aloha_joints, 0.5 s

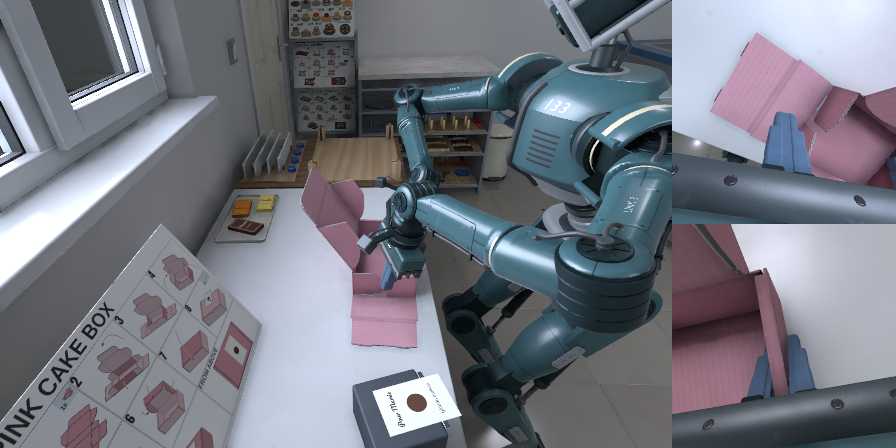R joints 78 33 -114 120 -149 78 -71, 427 -114 22, 55 -5 -83, -10 -100 0, 9. L joints 87 54 -97 118 -105 71 -97, 434 183 110, 20 -11 -97, 27 -95 16, 0. Torso joints 343. Base. Camera 512 782 641, 3 -84 -54, -100 -1 -4
[1.515, 0.936, -1.701, 2.059, -1.824, 1.247, -1.689, 0.00, 1.363, 0.576, -1.983, 2.093, -2.596, 1.363, -1.246, 0.09, 0.343, 0.000, 0.000, 0.000]

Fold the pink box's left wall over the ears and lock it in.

[1.430, 1.118, -1.793, 2.050, -2.045, 1.089, -2.182, 0.00, 1.340, 0.571, -2.004, 2.072, -2.651, 1.347, -1.230, 0.08, 0.342, 0.000, 0.000, 0.000]
